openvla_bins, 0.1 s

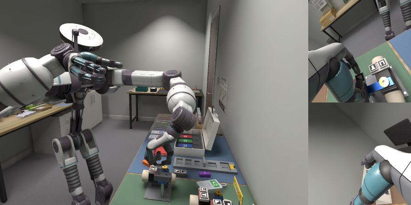R -136 -103 596, 97 21 -11, -18 34 -92, 119, tips 21 -14 152, 30 130 154, 6 130 155. L 21 289 884, 5 99 16, 100 -4 -4, 9, tips 24 -36 134, 27 -76 136, 9 -56 79. Base. Camera 626, 0 -97 -22

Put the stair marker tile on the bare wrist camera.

128 128 128 128 128 128 255 128 128 128 128 128 128 128 128 128 127 131 124 133 133 133 0 128 128 128 128 128 128 128 128 128 128 128 128
